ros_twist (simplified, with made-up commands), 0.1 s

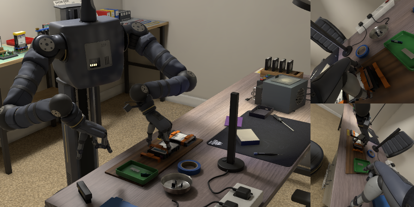R 528 -267 114, 0 0 -100, 23 97 0, 67, tips 15 -10 124, 15 100 126, 6 44 74, -10 40 66, -22 39 59. L 515 19 42, -1 -1 -100, -95 -33 1, 53, tips 15 -1 125, 16 -93 127, 6 -45 63, -11 -43 56, -22 -42 51. Base. Camera 1704 -905 798, -74 57 -36, 61 79 -1

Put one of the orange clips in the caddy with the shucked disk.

right_twist: {linear: {x: 0.000, y: 0.000, z: 0.000}, angular: {x: 0.00, y: 0.00, z: 0.00}}
right_gripper: {position: 0.067}
right_thumb: {thumb_x: 0.000, thumb_y: 0.000, thumb_z: 0.000}
right_index: {index_x: 0.000, index_y: 0.000, index_z: 0.000}
right_middle: {middle_x: 0.000, middle_y: 0.000, middle_z: 0.000}
right_ring: {ring_x: 0.000, ring_y: 0.000, ring_z: 0.000}
right_little: {little_x: 0.000, little_y: 0.000, little_z: 0.000}
left_twist: {linear: {x: 0.004, y: -0.001, z: -0.019}, angular: {x: 0.00, y: 0.00, z: 0.00}}
left_gripper: {position: 0.038}
left_thumb: {thumb_x: 0.000, thumb_y: 0.000, thumb_z: 0.000}
left_index: {index_x: 0.000, index_y: 0.000, index_z: 0.000}
left_middle: {middle_x: 0.000, middle_y: 0.000, middle_z: 0.000}
left_ring: {ring_x: 0.000, ring_y: 0.000, ring_z: 0.000}
left_little: {little_x: 0.000, little_y: 0.000, little_z: 0.000}
cmd_vel: {linear: {x: 0.000, y: 0.000}, angular: {z: 0.00}}
